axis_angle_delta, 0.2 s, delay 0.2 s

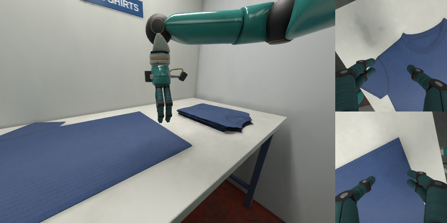R 489 -243 925, -1 -1 -100, -93 37 0, 69, tips 0 -44 146, 12 43 147, -12 43 147. L 514 314 937, -1 -1 -100, 93 -37 0, 70, tips 0 44 145, 12 -43 147, -12 -43 147. Base. Head -35 18. Camera 183 -54 1047, 78 -55 -31, -57 -82 0

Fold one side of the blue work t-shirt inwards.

right position: 2.6 -3.7 -4.1; rotation: 0.01 -0.03 1.00 14.3; gripper: 7.0; thumb: 0.0 0.0 0.0; index: 0.0 0.0 0.0; middle: 0.0 0.0 0.0
left position: 0.8 -0.5 -4.4; rotation: 0.02 -0.03 1.00 14.0; gripper: 7.0; thumb: 0.0 0.0 0.0; index: 0.0 0.0 0.0; middle: 0.0 0.0 0.0
base: 0.0 0.0 0.0
head: 0.1 0.0
